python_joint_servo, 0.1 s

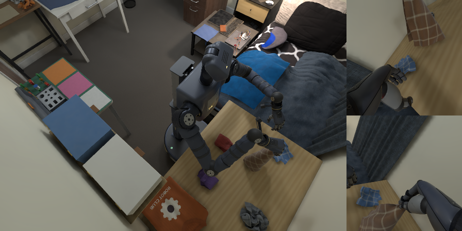R joints 51 16 -38 119 28 -93 30, 541 -14 302, 28 14 -95, 85 43 31, 0, tips 14 42 125, 21 48 125, 6 50 127, -13 47 122, -27 49 109. L joints 15 46 -18 112 54 -66 -6, 504 246 83, 5 -3 -100, -82 57 -5, 46, tips 15 -16 124, 21 -77 125, 4 -77 125, -12 -78 121, -28 -80 109. Torso joints 720. Base. Camera 301 -566 1310, -29 33 -90, 79 62 -3
right.servo_j([0.895, 0.272, -0.661, 2.076, 0.493, -1.622, 0.520])
right.gripper.move(0.000)
right.move_thumb(0.014, 0.042, 0.125)
right.move_index(0.021, 0.048, 0.125)
right.move_middle(0.006, 0.050, 0.127)
right.move_ring(-0.013, 0.047, 0.122)
right.move_little(-0.027, 0.049, 0.109)
left.servo_j([0.257, 0.799, -0.315, 1.958, 0.941, -1.157, -0.101])
left.gripper.move(0.046)
left.move_thumb(0.015, -0.016, 0.124)
left.move_index(0.021, -0.077, 0.125)
left.move_middle(0.004, -0.077, 0.125)
left.move_ring(-0.012, -0.078, 0.121)
left.move_little(-0.028, -0.080, 0.109)
torso.move(0.720)
base.move(0.000, 0.000, 0.000)

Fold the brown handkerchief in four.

right.move_thumb(0.020, 0.081, 0.106)
right.move_index(0.019, 0.029, 0.115)
right.move_middle(0.005, 0.037, 0.119)
left.move_index(0.021, -0.078, 0.125)
left.move_middle(0.004, -0.078, 0.125)
